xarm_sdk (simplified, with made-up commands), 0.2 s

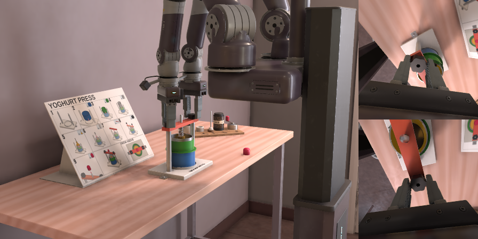R 368 -175 184, 0 -2 -100, 100 -7 0, 34. L 369 -11 182, 0 0 -100, 78 -63 0, 35. Base. Camera -441 1308 506, 49 -85 -20, -86 -50 0
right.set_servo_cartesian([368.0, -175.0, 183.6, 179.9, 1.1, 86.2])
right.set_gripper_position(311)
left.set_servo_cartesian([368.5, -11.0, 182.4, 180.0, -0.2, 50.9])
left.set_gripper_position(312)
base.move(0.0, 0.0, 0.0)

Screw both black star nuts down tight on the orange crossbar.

right.set_servo_cartesian([367.6, -175.3, 183.7, 179.2, 0.4, 63.4])
right.set_gripper_position(218)
left.set_servo_cartesian([369.1, -11.8, 182.7, 179.8, -0.1, 28.2])
left.set_gripper_position(218)
